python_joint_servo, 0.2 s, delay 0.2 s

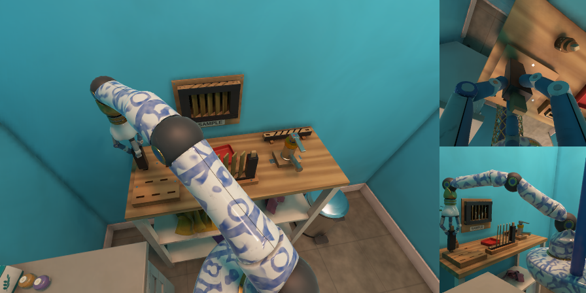R joints -36 50 0 52 0 78 126, 555 352 148, 1 -1 -100, -1 -100 1, 24, tips 0 -17 146, 18 9 146, -20 10 147. Torso joints 525. Base. Camera 18 137 708, 66 -12 -74, -18 -98 0
arm.servo_j([-0.625, 0.878, -0.009, 0.906, -0.003, 1.353, 2.201])
arm.gripper.move(0.024)
arm.move_thumb(0.000, -0.017, 0.146)
arm.move_index(0.018, 0.009, 0.146)
arm.move_middle(-0.020, 0.010, 0.147)
torso.move(0.525)
base.move(0.000, 0.000, 0.000)

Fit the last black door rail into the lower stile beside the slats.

arm.servo_j([-0.581, 0.774, 0.043, 0.937, -0.040, 1.427, 2.199])
arm.gripper.move(0.008)
arm.move_thumb(0.000, -0.012, 0.144)
arm.move_index(0.008, 0.005, 0.143)
arm.move_middle(-0.011, 0.005, 0.143)
